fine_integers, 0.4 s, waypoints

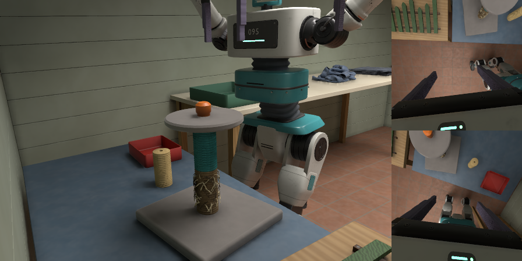R 369 58 463, 0 0 -100, 0 -100 0, 128. L 319 461 476, 0 0 -100, 0 -100 0, 128. Base. Camera 1093 747 461, -62 -73 -28, -75 66 -5
36866,5802,46255,31408,-9,-11,12800,31863,46133,47595,31406,10,4,12800,0,0,0

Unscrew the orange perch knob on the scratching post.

36856,5783,46265,31418,-9,1,12800,31767,46104,47595,31416,7,-10,12800,2147,196,2347
